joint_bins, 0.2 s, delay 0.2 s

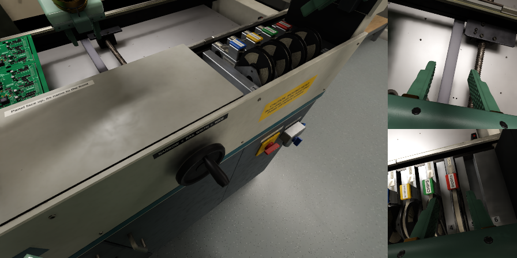R joints 104 32 -56 77 -129 99 -34, 701 -156 1027, 44 43 -79, 71 -71 1, 42. L joints -40 132 54 93 -126 91 61, 645 387 936, 36 36 -86, 71 -70 0, 50. Torso joints 172. Camera 218 14 1193, 58 11 -81, 19 -98 0

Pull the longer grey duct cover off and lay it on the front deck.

127 128 128 128 128 127 128 97 118 126 132 128 123 124 130 116 129
